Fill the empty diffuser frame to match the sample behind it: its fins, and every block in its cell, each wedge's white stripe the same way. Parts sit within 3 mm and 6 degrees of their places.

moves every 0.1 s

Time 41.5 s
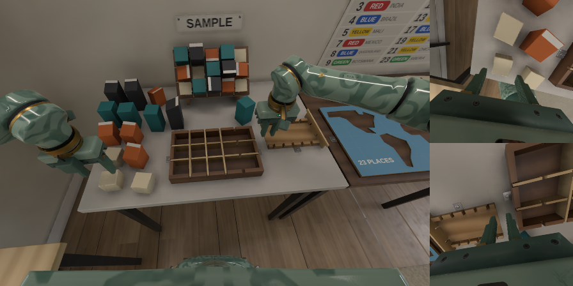C555 R544615340499600501400499491021e602550294 L421610302500600500599500514062e366542256

R555501515
R555501516
R555501516
R555501516
R555501515
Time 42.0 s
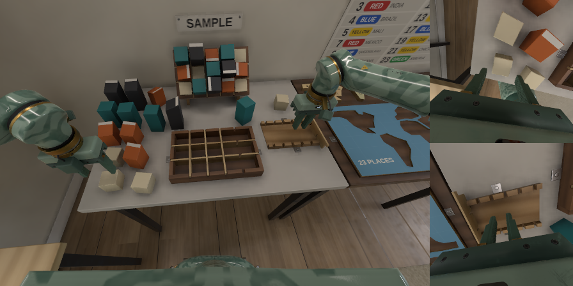C555 R574616349499600501400499491021e612548287 L421610302500600500599500514062e366542256

R549501514
R541501512
R527502508
R512503503
R502503500
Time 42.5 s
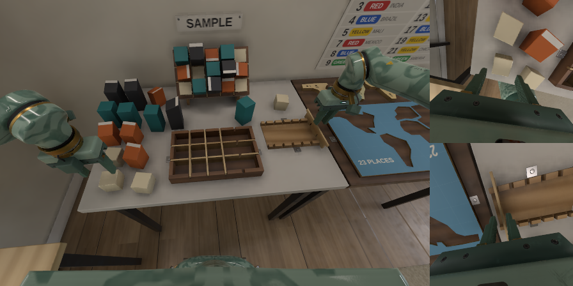C555 R595617355499600501400499491021e613548286 L421610302500600500599500514062e365542256

hold
hold
hold
R499510499
R499520499
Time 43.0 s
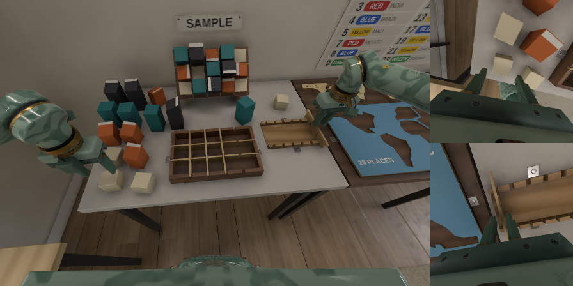C555 R595621354500600501400500491021e613549286 L421610302500600500599500514062e366542256

R500520500
R500513500
R500506499
R500502499
R500500500
hold
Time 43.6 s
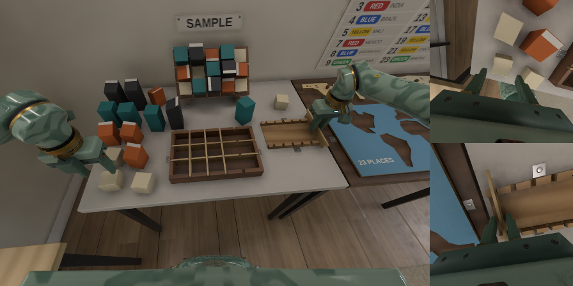C555 R595626354500600501400500492021e611552286 L421610302500600500599500514062e366542256

R500500500500500500479
hold
hold
hold
R500497499
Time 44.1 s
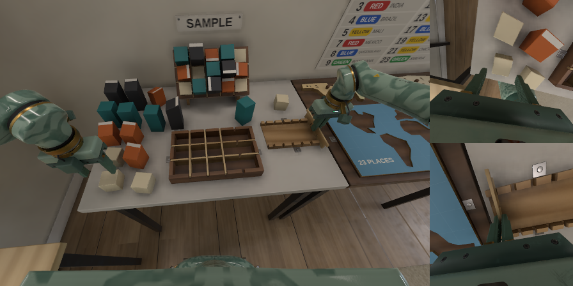C555 R595626355500600501400500492004e611552286 L421610302500600500599500514062e366542256

R500484499
R497470499
R481469493
R463476487
R452486483
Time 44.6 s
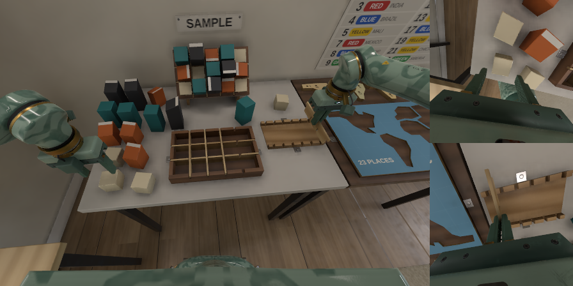C555 R587614352500600501400500491004e614546285 L421610302500600500599500514062e365542256

R447494482
R445499482
R446500482
R446499482
R446498482
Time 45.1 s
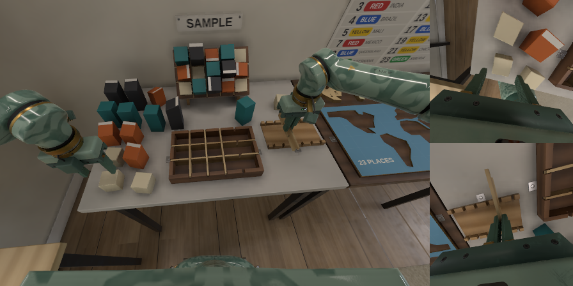C555 R561613343500600501400500492004e608547290 L421610302500600500599500514062e366542256

R446499481
R446499482
R446499482
R448499482
R455499484
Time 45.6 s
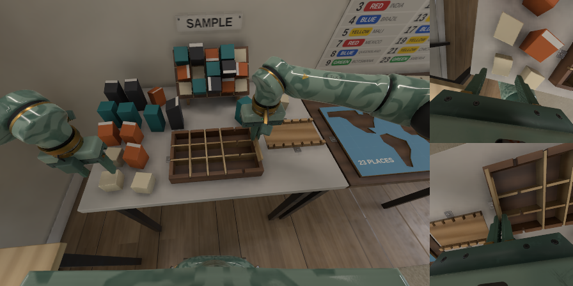C555 R529613333500600501400500492004e593550299 L421610302500600500599500514062e366542256

R466499488
R481501494
R494502498
R500502499
hold
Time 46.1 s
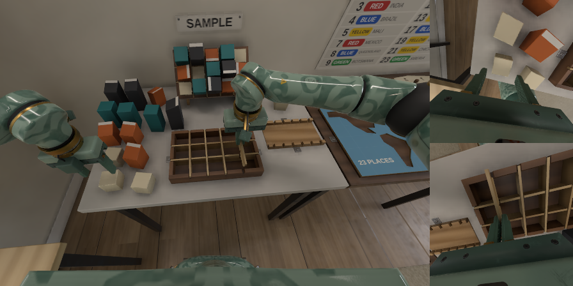C555 R520613330500600500400500492004e586551302 L421610302500600500599500514062e366542256

hold
R500499500
R500500500
R500506500
R500512500
R500514500
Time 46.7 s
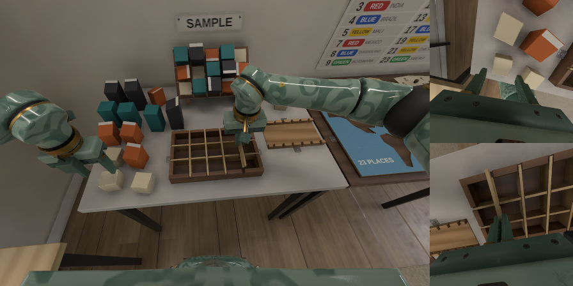C555 R520615330500600500400500491004e586553302 L421610302500600500599500514062e366542256

R500512499
R501510499
R501510499
R500511500
R500512499
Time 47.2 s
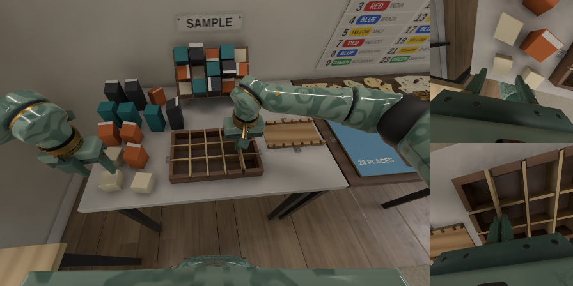C555 R520622330500600500400500491004e585556301 L421610302500600500599500514062e366542256

R500513499
R500510498
R500507498
R501505499
hold
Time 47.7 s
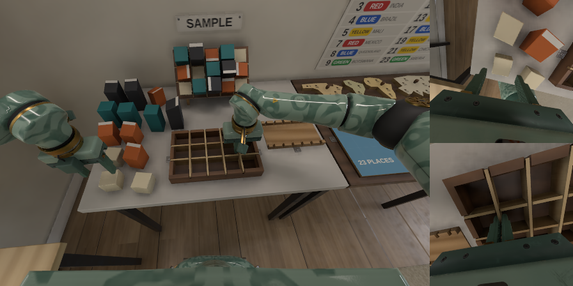C555 R520626330499600501400500491004e585559300 L421610302500600500599500514062e366542256

hold
R500501499499500500517
hold
hold
hold
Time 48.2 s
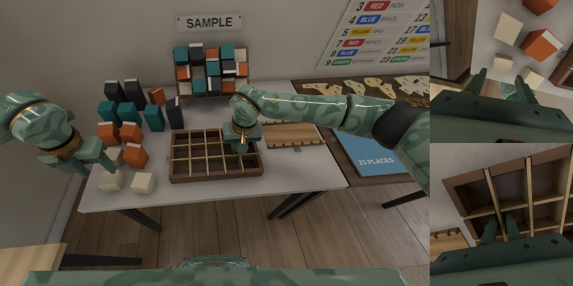C555 R520627330499600500400499491021e585559300 L421610302500600500599500514062e366542256

R500496500 L500501499
R501484500 L501511501500499499500
R504471501500498500540 L501519502
R517468510500489500500 L500516502
R532474519500478500500 L500508501501499500500
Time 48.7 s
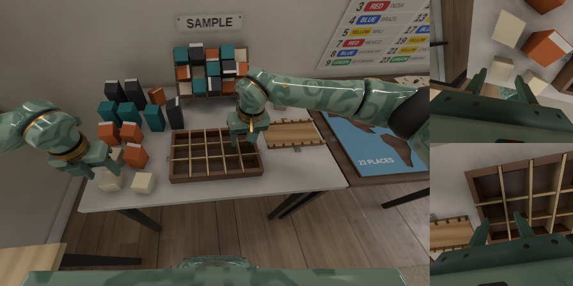C555 R525615333499600501402500480061e588553301 L421616303501600500599499515062e366544257

R543483525500471500500
R546490527500469500500
R548494528500468499500
R548495528500467499500
R548495528500467500500
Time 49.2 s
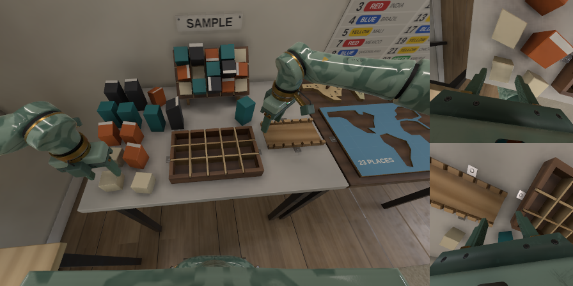C555 R550611348500600500430500429061e599543297 L421616303501600500599499516062e366545257

R548494528500467500500
R548494528501467500500
R547495527501468499500 L500500499
R539497523501473499500
R529500517500479500500
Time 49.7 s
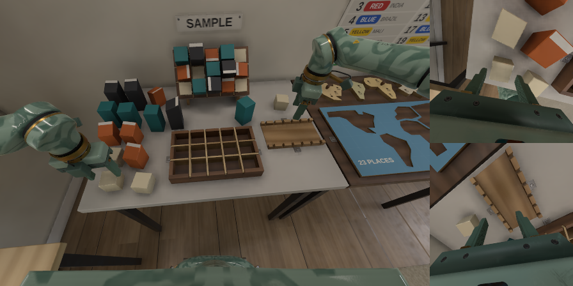C555 R573609361499600501477501403061e601539296 L421616303501600500599499516062e366545257

R516501510500488500500
hold
R500500500501499499500
R500499499
hold
